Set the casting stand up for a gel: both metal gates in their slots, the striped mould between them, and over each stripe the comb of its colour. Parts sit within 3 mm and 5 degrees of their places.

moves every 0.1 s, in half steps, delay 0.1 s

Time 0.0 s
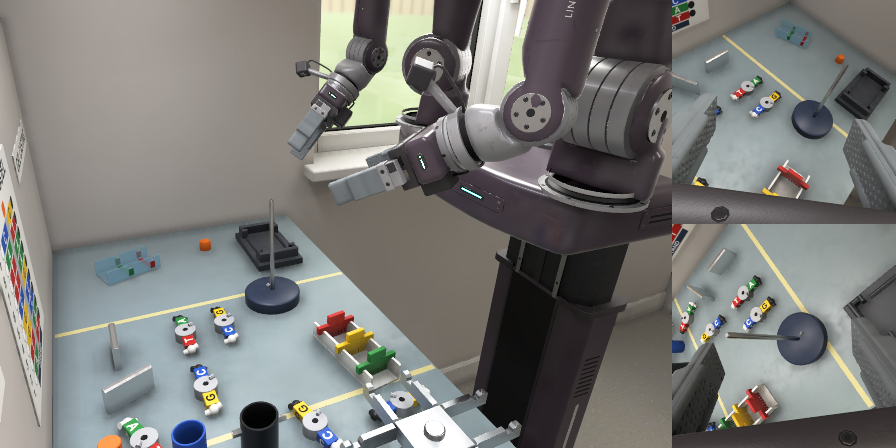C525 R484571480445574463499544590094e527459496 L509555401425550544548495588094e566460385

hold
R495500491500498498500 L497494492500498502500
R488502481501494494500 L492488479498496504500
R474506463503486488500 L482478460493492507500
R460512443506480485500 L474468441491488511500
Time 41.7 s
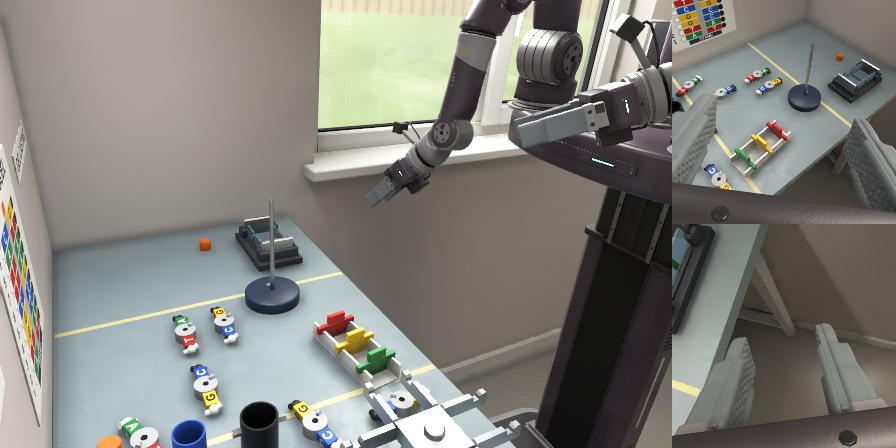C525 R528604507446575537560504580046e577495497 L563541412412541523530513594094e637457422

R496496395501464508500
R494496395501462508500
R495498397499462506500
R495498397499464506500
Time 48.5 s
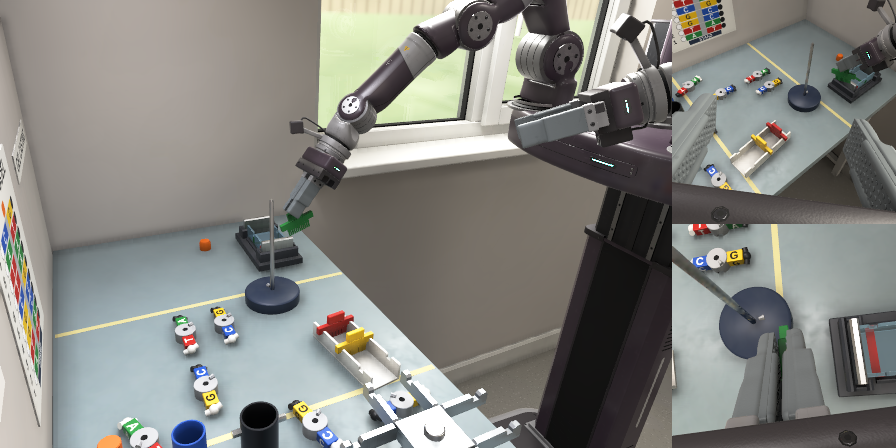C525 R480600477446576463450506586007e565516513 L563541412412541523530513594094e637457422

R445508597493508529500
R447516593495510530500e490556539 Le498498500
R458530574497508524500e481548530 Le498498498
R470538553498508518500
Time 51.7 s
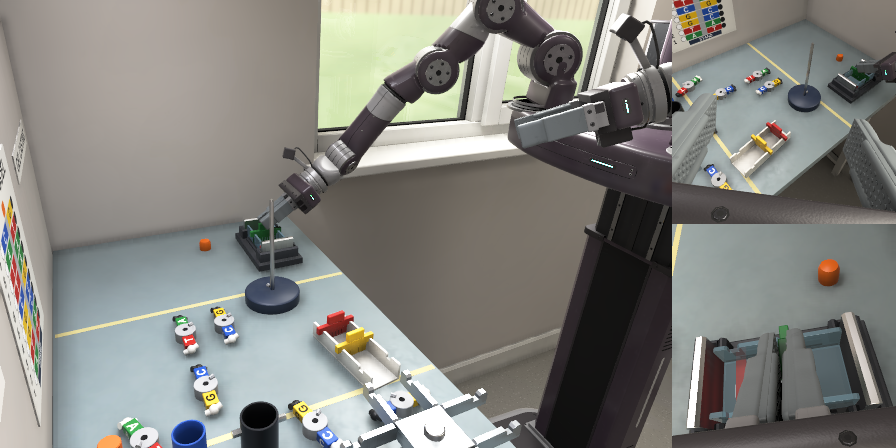C525 R465619501427557463455500589007e554535522 L563541412411541523530513594094e637457422

hold
hold
hold
hold
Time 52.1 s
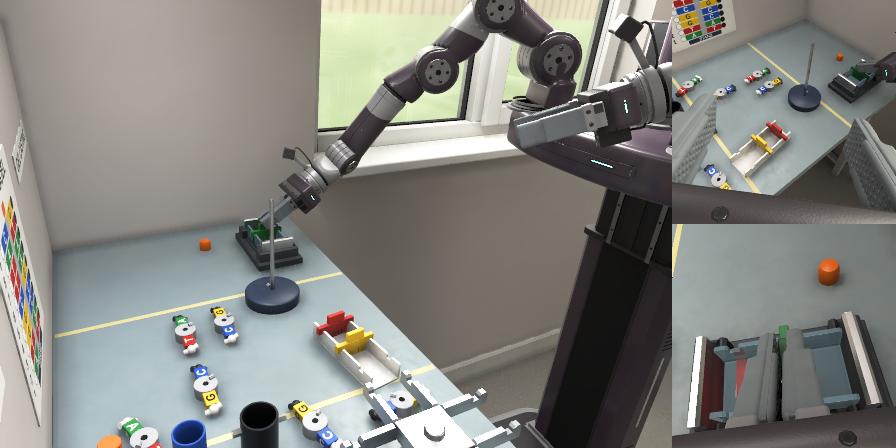C525 R465619501427557463455500589007e554535522 L563541412412541523530513594094e637457422

R502498500500500498510
R502498500500500498507
hold
hold
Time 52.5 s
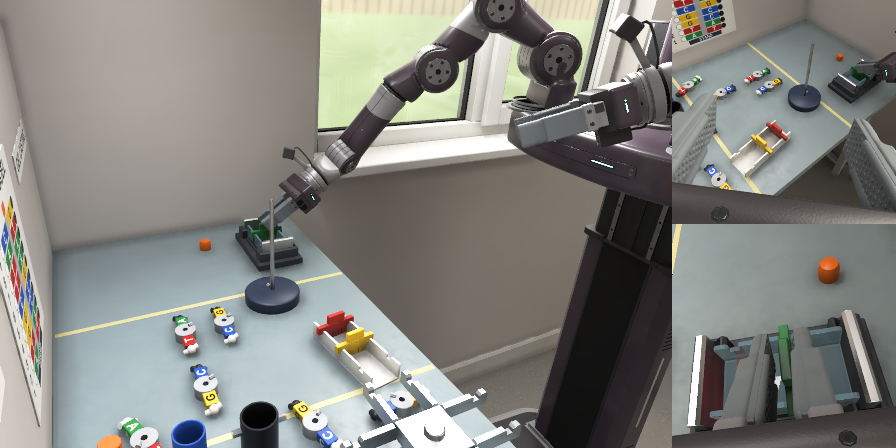C525 R465619501427558463455501589014e554534522 L563541412412541523530513594094e637457422

R502490498
R502476498
R502460496
R507446491502500496500
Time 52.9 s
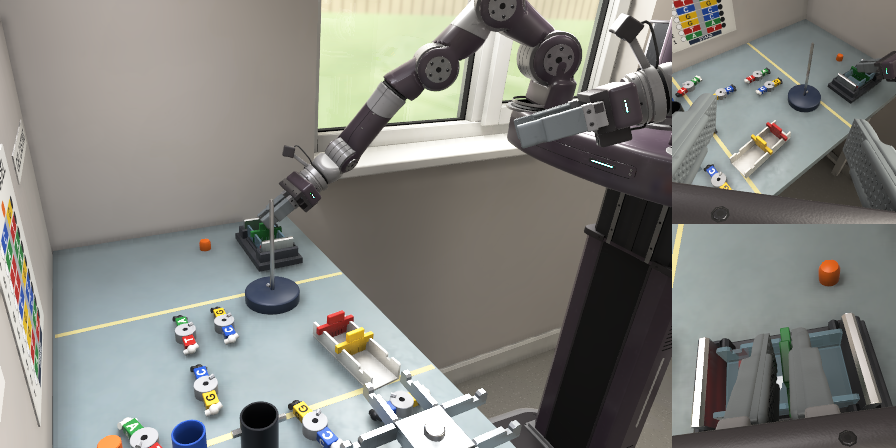C525 R465616501427558463455501590014e555531522 L563541412412541523530513594094e637457422

R517444476503498490500
R533452453506496479500
R548466431507494471500
R557476418512494467500
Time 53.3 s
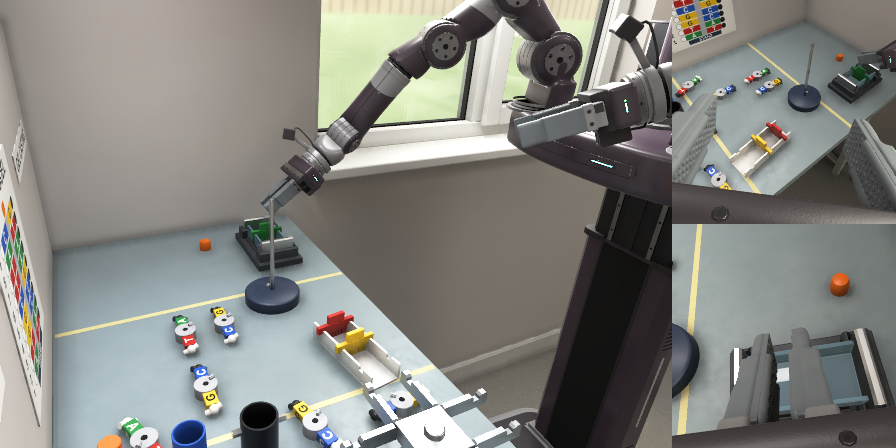C525 R470607494434566464454502589014e555515517 L563541412412541523530513594094e637457422

R562486410515496470532
R563494408519500476500
R563498408518502484500
R562500408517502494500
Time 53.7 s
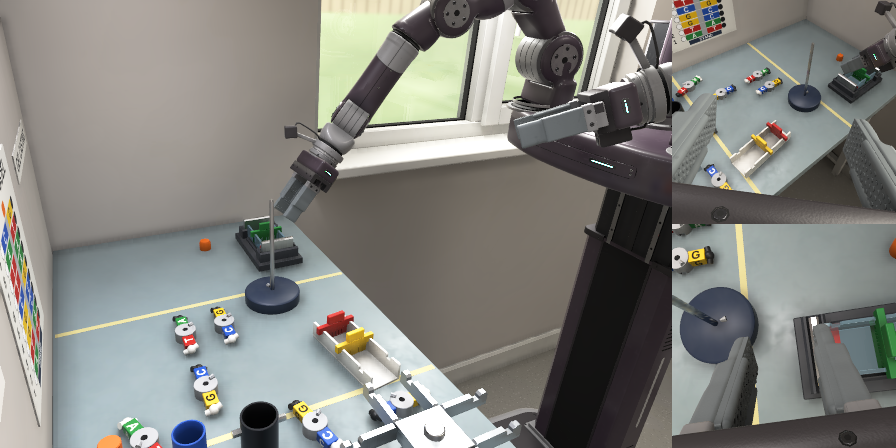C525 R482604476448581472454501589046e555504503 L563541412412541523530513594094e637457422

R561500408514502504500
R559502408509500511500
R556504410502498516500
R549504417496496520500e570560484 Le498498500
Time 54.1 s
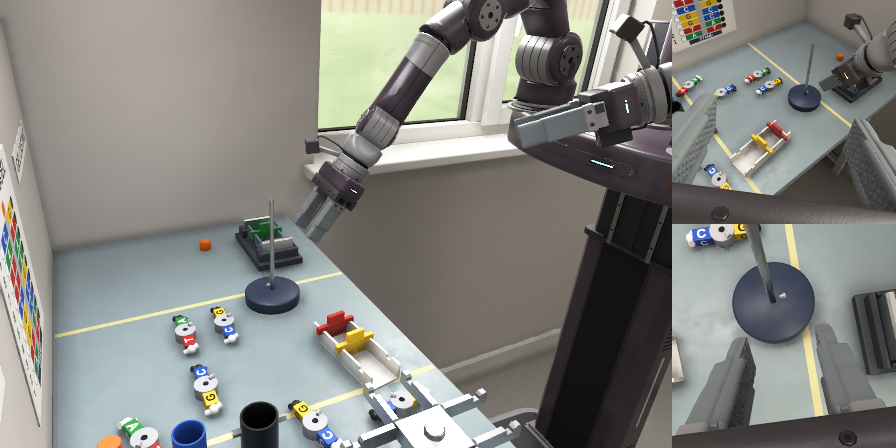C525 R492605460446582480455492589046e566508495 L563541412412541523530513594094e637457422

R545504422490494519500e552546484 Le498498498
R540508428486492519500e532530481 Le498498498
R538512430482490516500e521524478 Le498498498
R538516432478488516500e514528479 Le498498498
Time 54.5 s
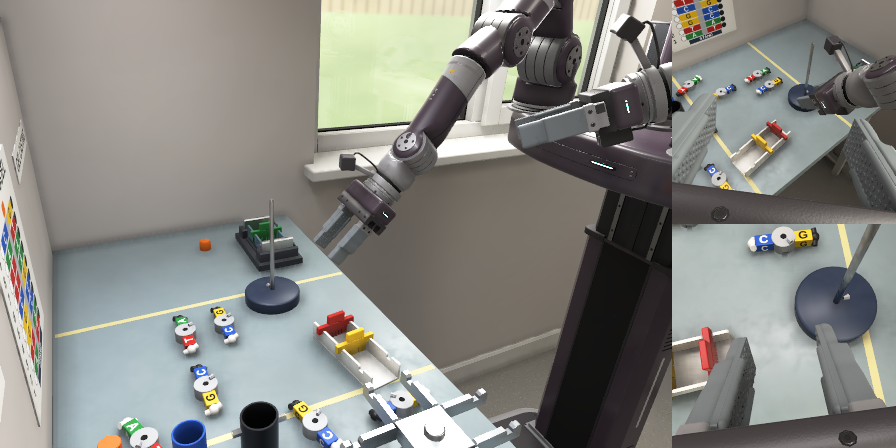C525 R502607441435571472452491587046e578518490 L563541412412541523530513594094e636456422

R536520432476486513500
R529524437479486512500e512548485 Le500498500
R517524458485490508500
R504520478e491524487
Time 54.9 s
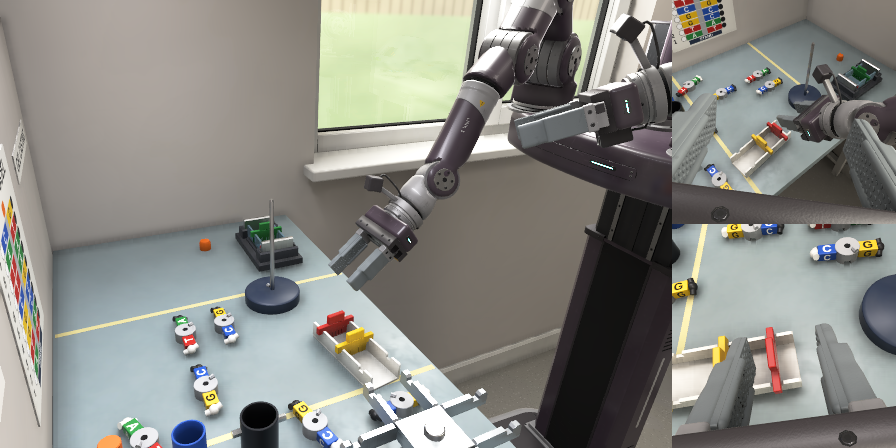C525 R508611429433561459446498584046e580525487 L563541412412541523530513594094e636456422

R499510494496498502500
hold
hold
hold
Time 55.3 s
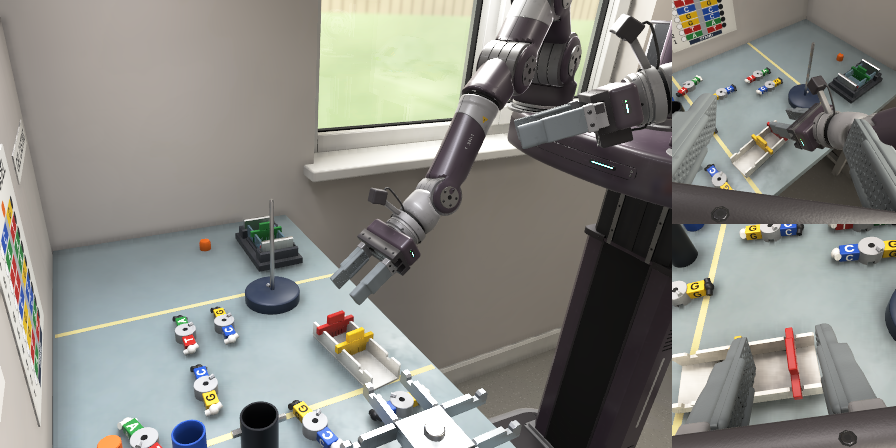C525 R509613426432558454444500583046e579528486 L563541412412541523530513594094e636456421

R492510497500502500478
R483524492e480522484 Le498500500
R479540490e476534481 Le496500500
R479544492
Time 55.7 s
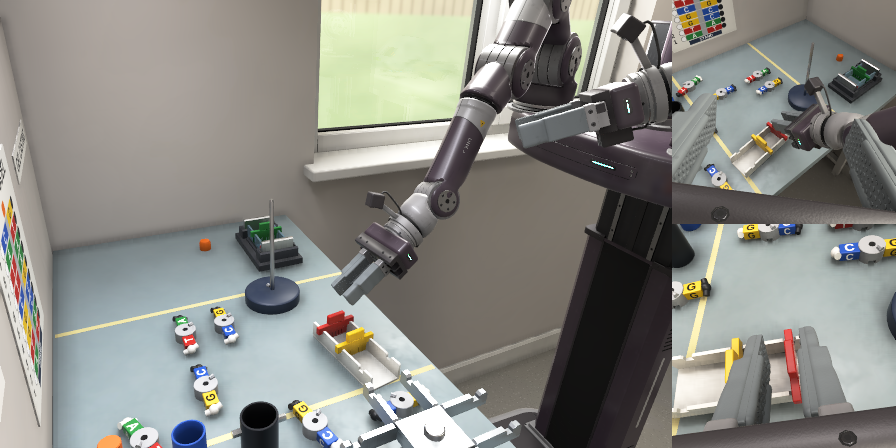C525 R506617424432558455445500583024e576532483 L563541412412541523530513594094e636456421

R486536496
R496520500e487516491
R502506502498500502500e491502493
R502502502
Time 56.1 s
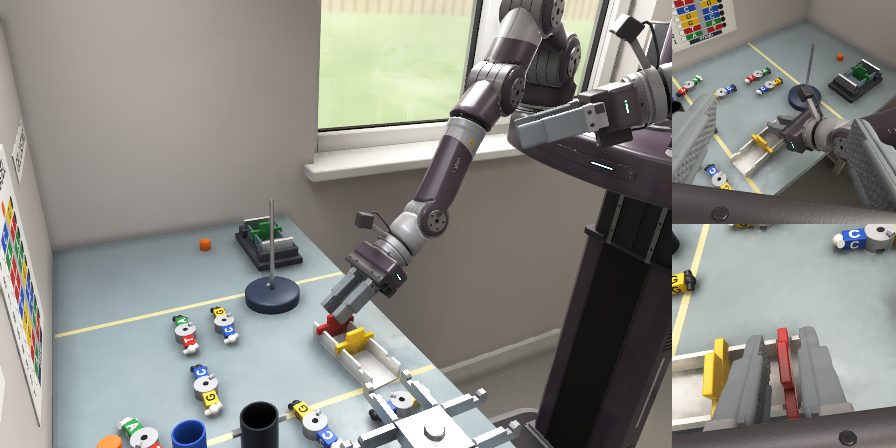C525 R504623423432558455445500583024e574537482 L563541412412541523530513594094e636456421

hold
hold
hold
R502496502500500500476
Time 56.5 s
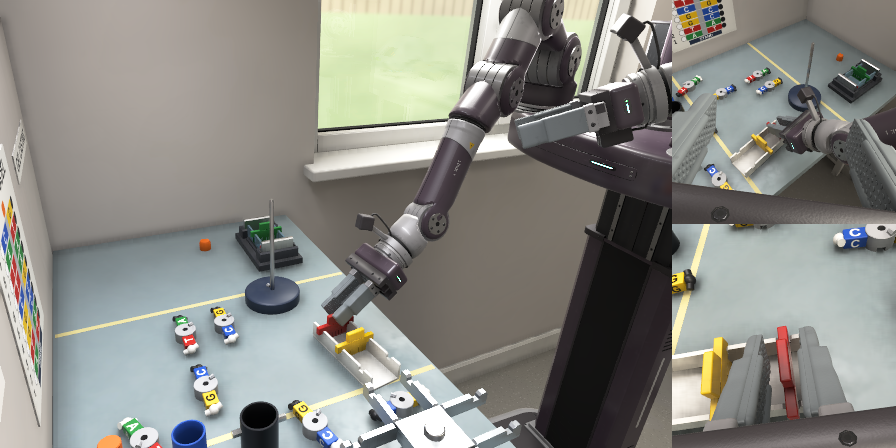C525 R504624423432557455445500583024e573537481 L563541412412541523530513594094e636456421

hold
R502498502
hold
hold
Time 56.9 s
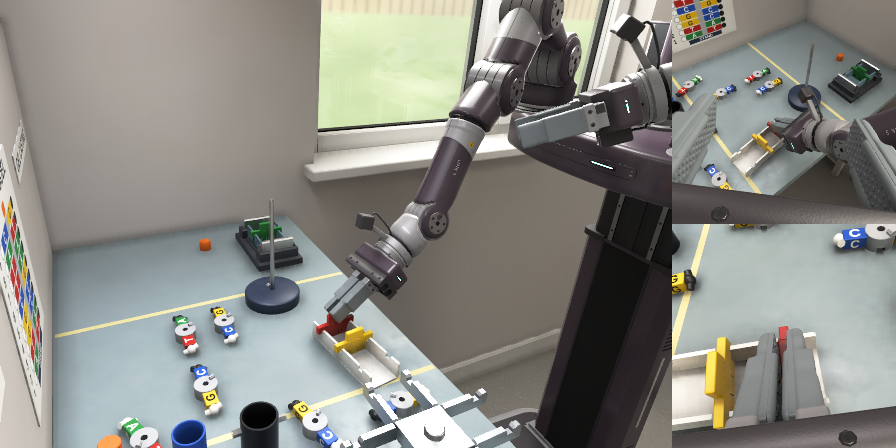C525 R504624423432557455445500583007e574537481 L563541412412541523530513594094e636456421

hold
R500482502
R502464502
R502448502
R500442504
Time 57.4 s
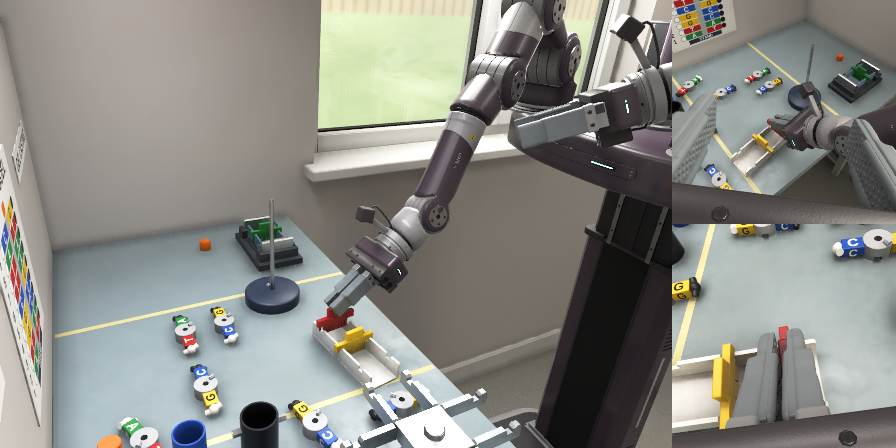C525 R504619423432557455445500583007e574534481 L563541412412541523530513594094e636456421

R496438520504502496500
R489440541511504491500
R480448568518508486500
R474462592522510482500
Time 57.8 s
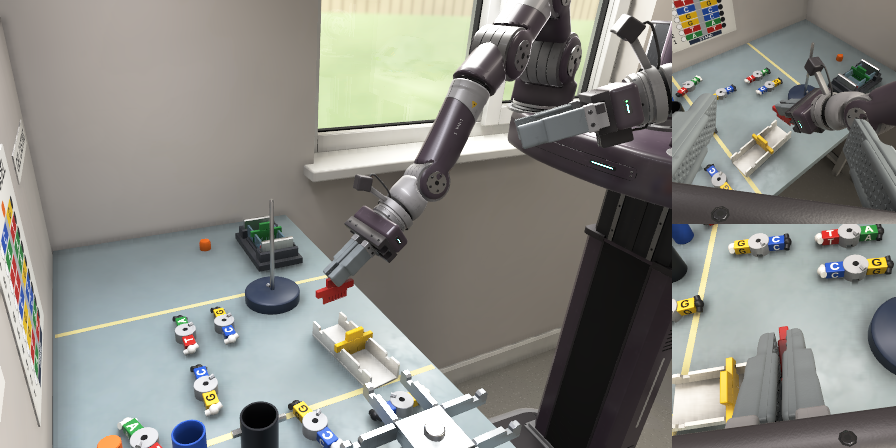C525 R501606431434564460447497585007e574517485 L563541412412541523531513594094e636456421

R474472606523510476500 Le505504507
R475478612519508474500
R477484612511504471500
R476490610503502474500
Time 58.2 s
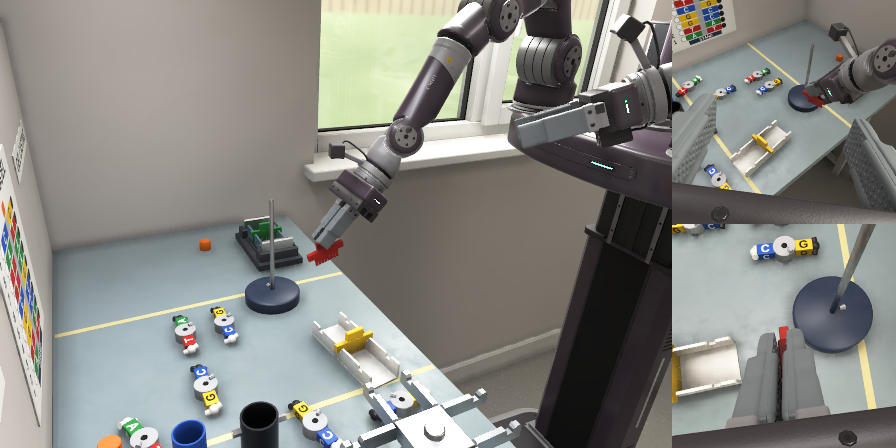C525 R496601452445578472450496587007e567504493 L563541412411540523530513594094e636456422

R467494599492500485500
R456494586484498496500
R449494577481498508500e505550561
R442498572484502520500e487534545 Le498496498
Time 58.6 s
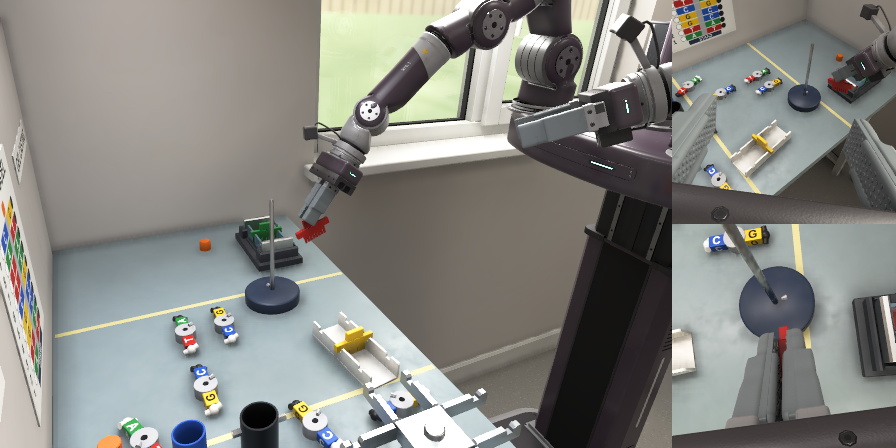C525 R488600470449578464449507586007e569512508 L563541412412541523531513594094e636456422

R433506575487506529500
R431512579492510533500e486552537 Le498500500
R439520578494510534500
R455532563497510526500
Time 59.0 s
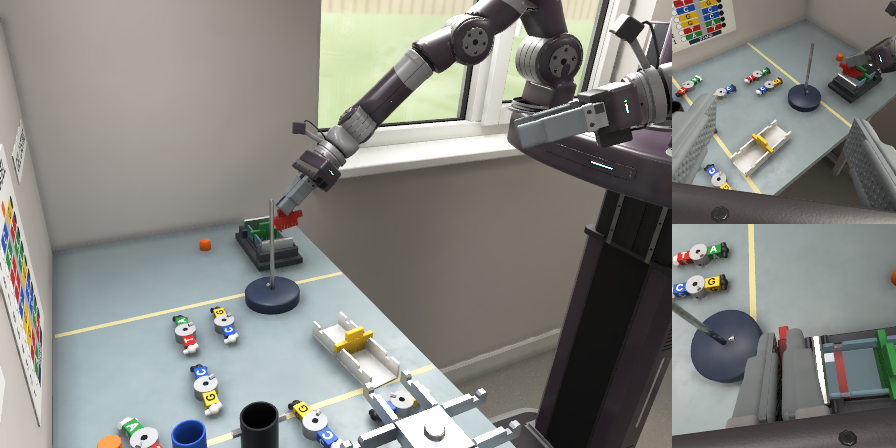C525 R474603485433563461452503588007e566522516 L563541412412541523531513594094e636456421

R473538541500508516500e485550512
R488530519501504508500
R498518504
hold
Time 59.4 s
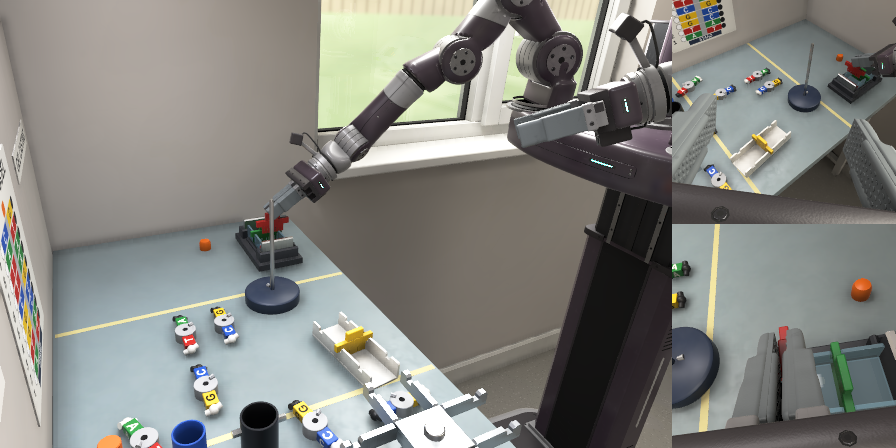C525 R470609491427558463455500589007e563530517 L563541412412541523530513594094e636456421

R504500498
hold
hold
hold
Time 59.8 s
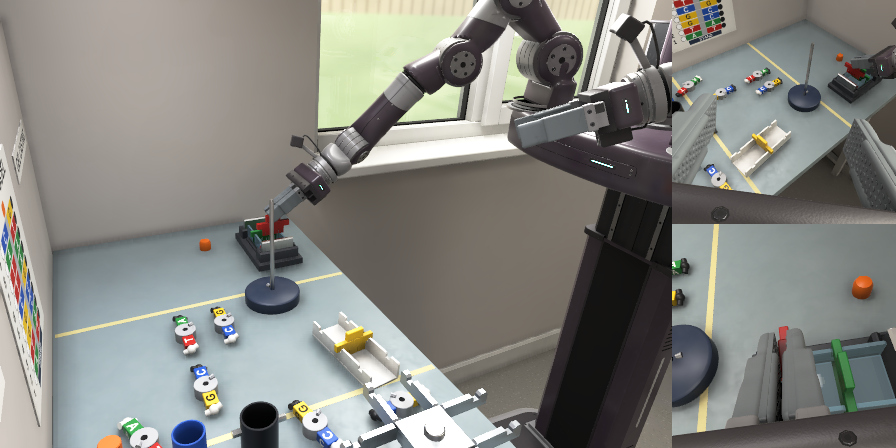C525 R470610491427558463455500589007e564530517 L563541412412541523530513594094e636456421

hold
R502498498
hold
R504498498
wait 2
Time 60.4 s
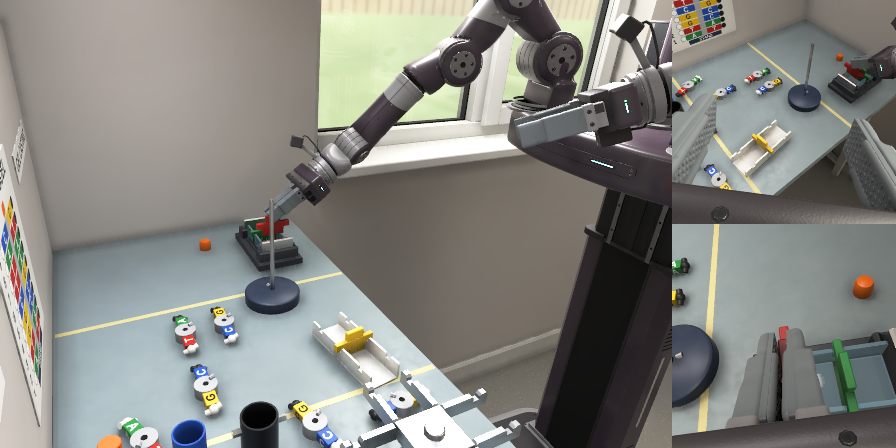C525 R470610490427558463455500589007e564530517 L563541412412541523530513594094e636456421

hold
R502500500
R502504502500500502500e496502500
R502506502e494504499
R502506502498502502500e494504499
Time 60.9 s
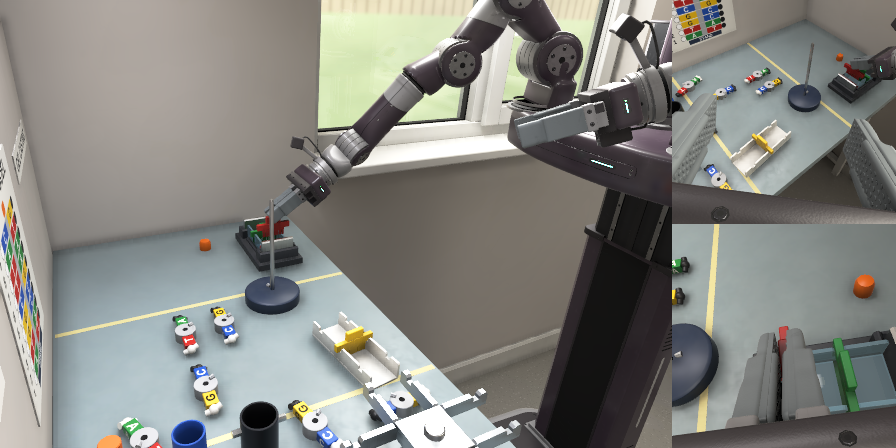C525 R470611490427557463455500589007e563530517 L563541412412541523530513594094e636456421

R502506502e494504499
R502508502e494504499
R502510500e492504499
R502510500e492504499
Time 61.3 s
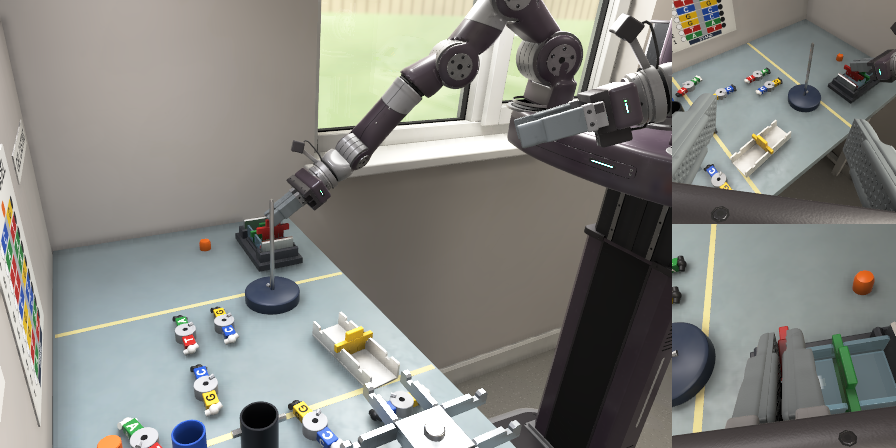C525 R470613491426557463456500590007e562531517 L563541412412541523530513594094e636456421

R502508500e492504499
R504510500e494504499
R502508500e492504499
R502508500e492504499
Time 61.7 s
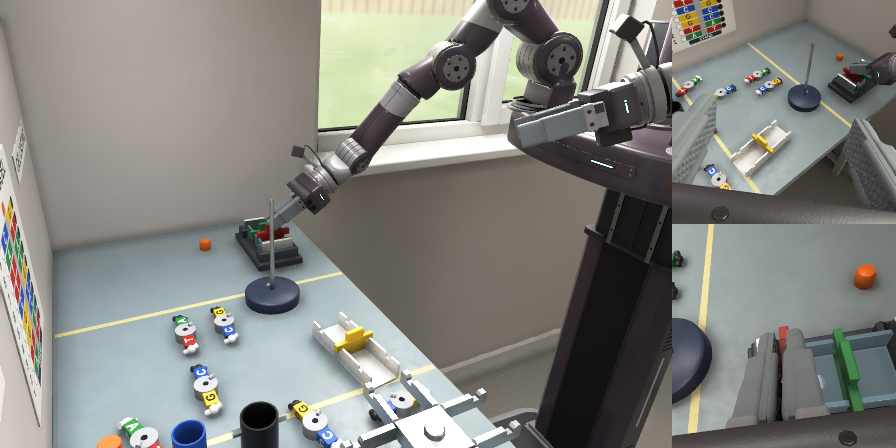C525 R470615491426557463456500590007e560532517 L563541412412541523530513594094e636456421

R502508500e492504499
R502510500e492504499
R502510500e492504499
R502508500e492504499
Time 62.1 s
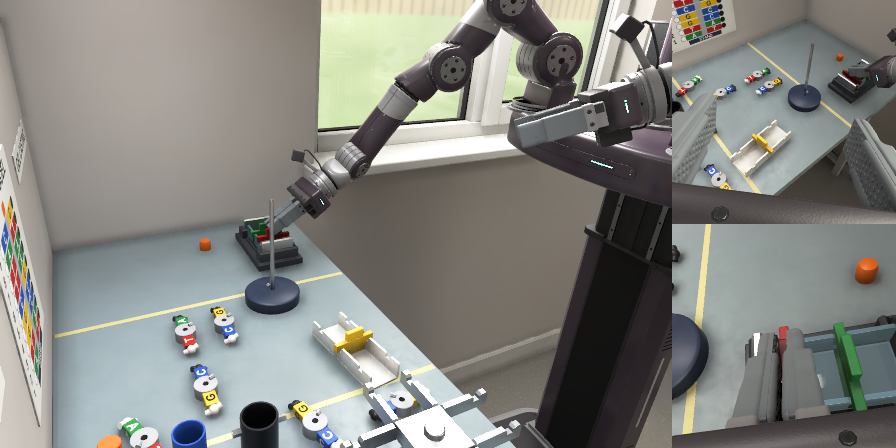C525 R470617491426556463456500590007e559533517 L563541412412541523530513594094e636456421

R504510500
R502508500
R502508500
R502510500
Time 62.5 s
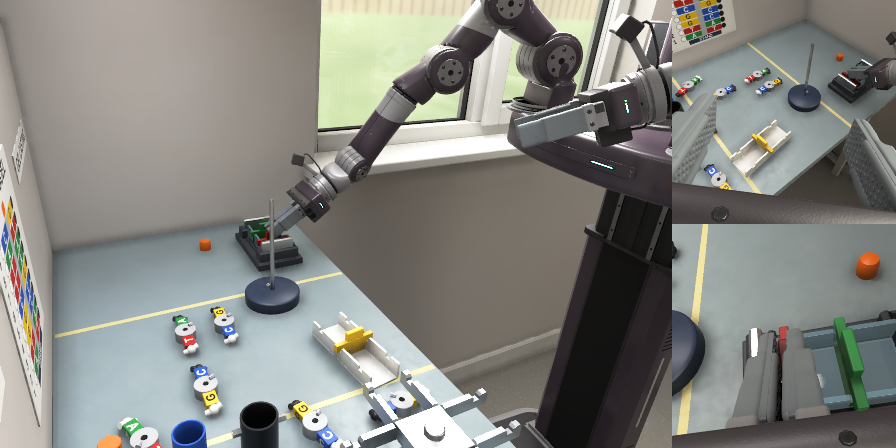C525 R470619491426556463456500590007e558534517 L563541412412541523530513594094e636456421

R502498500
hold
hold
hold
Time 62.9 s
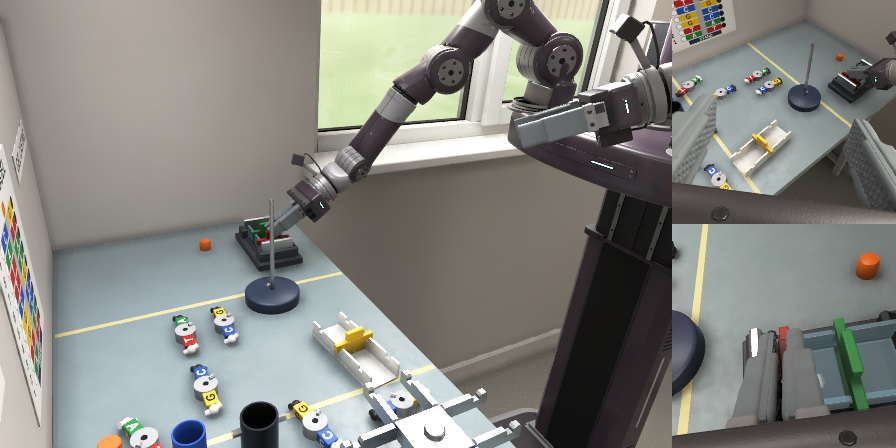C525 R470619491426557463456500590007e558534517 L563541412412541523530513594094e636456421

hold
hold
R502498500500500500510
R502498500500500500507
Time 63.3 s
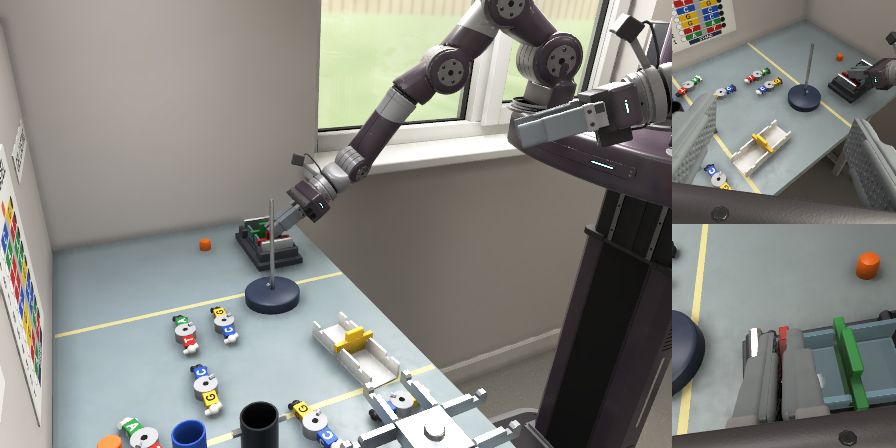C525 R470619491426557463456500590017e558534517 L563541412412541523530513594094e636456421

hold
R502486500
R502468500
R504450502
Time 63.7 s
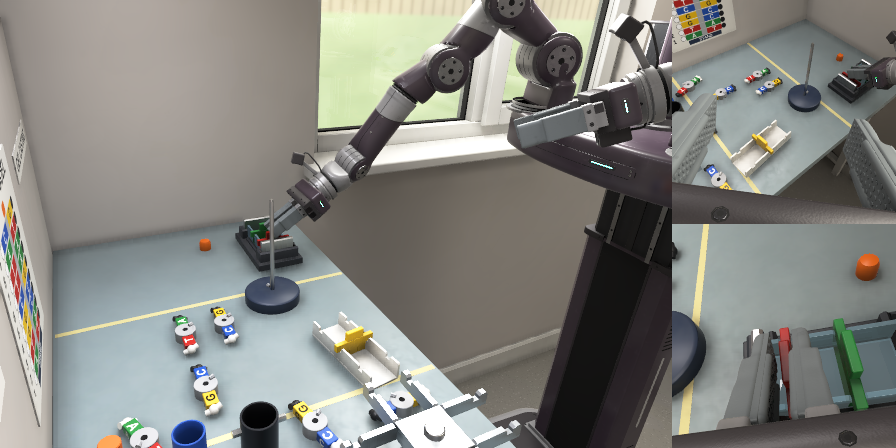C525 R470617491426557463456500590014e558531517 L563541412412541523530513594094e636456421

R510438503
R519426508
R532418516e521414508 Le502500500
R538420520
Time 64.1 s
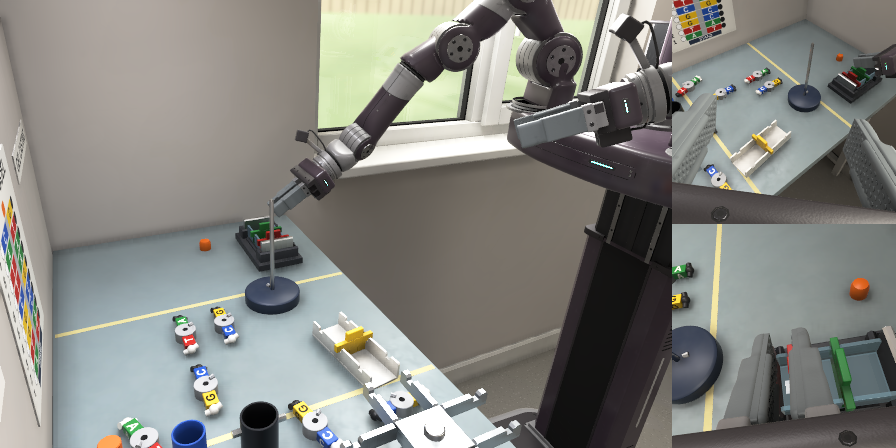C525 R474603492426557464456500590014e563518518 L563541412412541523530513594094e636456421

R540426521500500500540
R533446514500500500540
R519466508500500500540
R510486503500498500522
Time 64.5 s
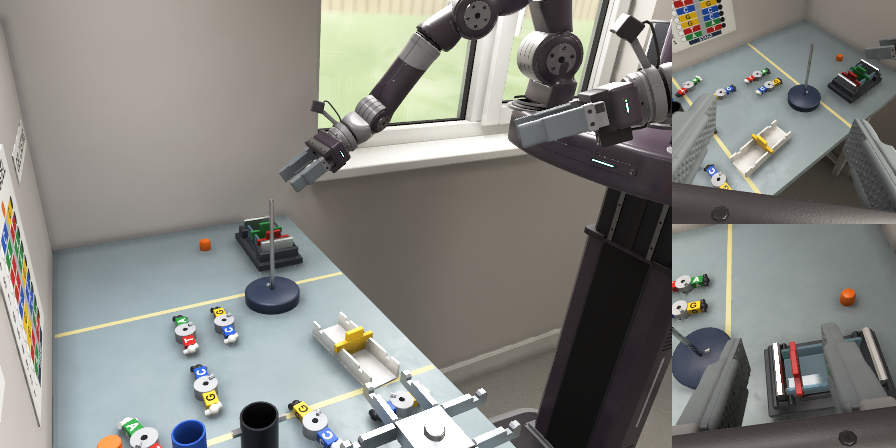C525 R480591495426556464456500590055e569506520 L563541412411541523530513594094e636456421

hold
hold
R502498502
hold
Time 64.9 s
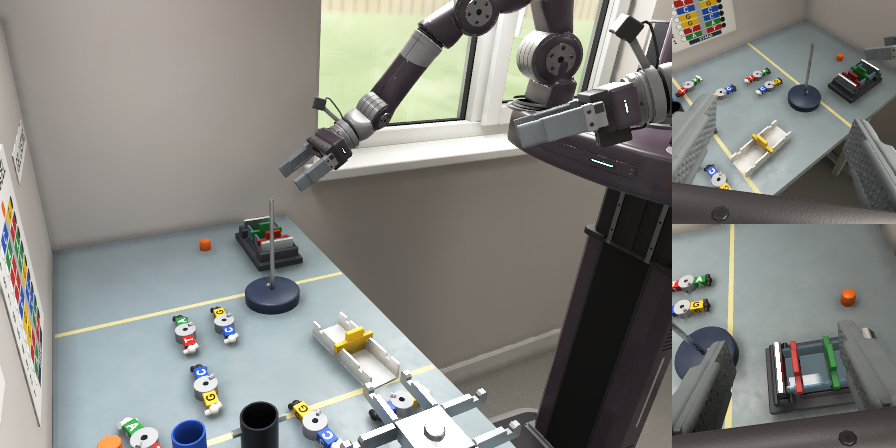C525 R480591496426556463456500590076e569506520 L563541412412541523530513594094e636456421

hold
hold
hold
hold
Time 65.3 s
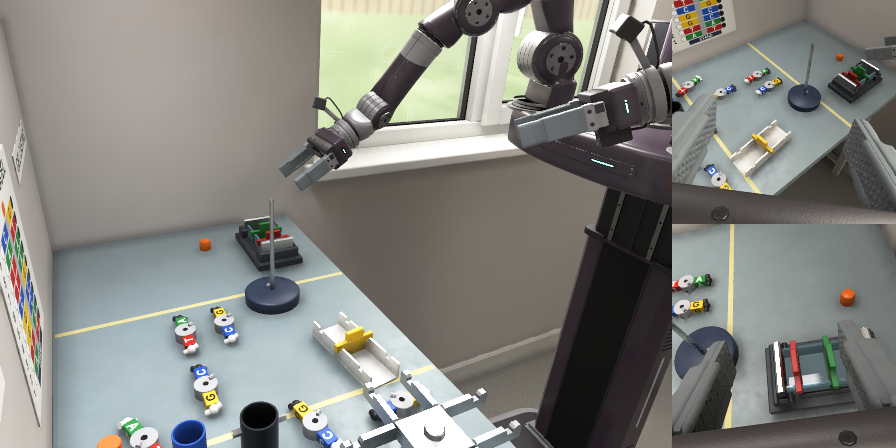C525 R480591496426556463456500590076e569506520 L563541412412541523530513594094e636456421

hold
hold
hold
hold
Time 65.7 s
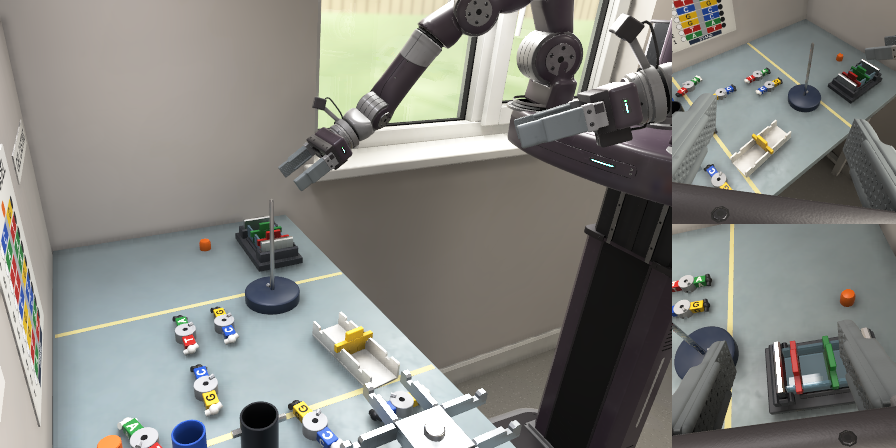C525 R480591496426556463455500590076e569506520 L563541412412541523530513594094e636456421

done
